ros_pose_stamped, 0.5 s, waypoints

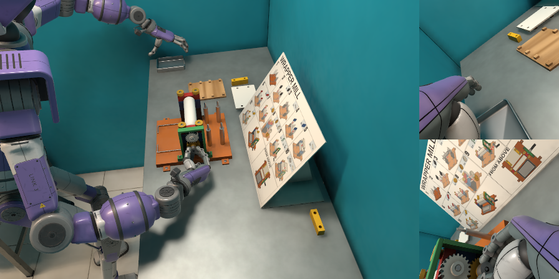R 443 -215 79, 25 97 0, 88 -23 -41, 13, tips 16 30 125, 24 57 125, 7 59 125, -10 43 56. L 581 399 66, 0 1 -100, -94 34 0, 96, tips 15 36 106, 21 -129 107, 4 -131 108, -12 -131 105. Base. Camera 226 -927 878, 25 66 -71, 90 -42 -7
right_pose: {position: {x: 0.4432, y: -0.2151, z: 0.0785}, orientation: {x: -0.638, y: -0.307, z: -0.453, w: 0.542}}
right_gripper: {position: 0.0130}
right_thumb: {thumb_x: 0.0155, thumb_y: 0.0301, thumb_z: 0.1246}
right_index: {index_x: 0.0242, index_y: 0.0575, index_z: 0.1252}
right_middle: {middle_x: 0.0070, middle_y: 0.0587, middle_z: 0.1251}
right_ring: {ring_x: -0.0099, ring_y: 0.0433, ring_z: 0.0559}
left_pose: {position: {x: 0.5810, y: 0.3988, z: 0.0659}, orientation: {x: -0.574, y: 0.819, z: 0.003, w: 0.004}}
left_gripper: {position: 0.0960}
left_thumb: {thumb_x: 0.0151, thumb_y: 0.0364, thumb_z: 0.1060}
left_index: {index_x: 0.0212, index_y: -0.1295, index_z: 0.1075}
left_middle: {middle_x: 0.0038, middle_y: -0.1306, middle_z: 0.1079}
left_ring: {ring_x: -0.0123, ring_y: -0.1311, ring_z: 0.1046}
base: {forward: 0.0000, left: 0.0000, turn_left: 0.000}

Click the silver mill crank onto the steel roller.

right_pose: {position: {x: 0.4447, y: -0.2159, z: 0.0777}, orientation: {x: -0.553, y: -0.371, z: -0.403, w: 0.628}}
right_gripper: {position: 0.0000}
right_thumb: {thumb_x: 0.0173, thumb_y: 0.0499, thumb_z: 0.1180}
right_index: {index_x: 0.0221, index_y: 0.0494, index_z: 0.1227}
right_middle: {middle_x: 0.0059, middle_y: 0.0477, middle_z: 0.1203}
right_ring: {ring_x: -0.0099, ring_y: 0.0434, ring_z: 0.0560}
left_pose: {position: {x: 0.5810, y: 0.3992, z: 0.0659}, orientation: {x: -0.574, y: 0.819, z: 0.002, w: 0.004}}
left_thumb: {thumb_x: 0.0144, thumb_y: 0.0362, thumb_z: 0.1065}
left_index: {index_x: 0.0213, index_y: -0.1296, index_z: 0.1074}
left_middle: {middle_x: 0.0039, middle_y: -0.1300, middle_z: 0.1081}
left_ring: {ring_x: -0.0121, ring_y: -0.1306, ring_z: 0.1046}
base: {forward: 0.0001, left: 0.0001, turn_left: 0.001}
